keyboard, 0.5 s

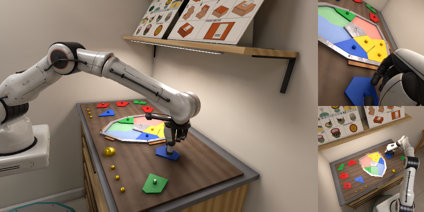R 79 447 717, 0 100 4, 2 -4 100, 14, tips 24 41 155, 25 92 156, 9 62 105, -14 57 94, -30 55 85. Base. Camera 482, 3 33 94, 100 -9 0

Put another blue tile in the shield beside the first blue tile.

> d1 f17 x10 thumb 0 6 0 index 0 -9 0
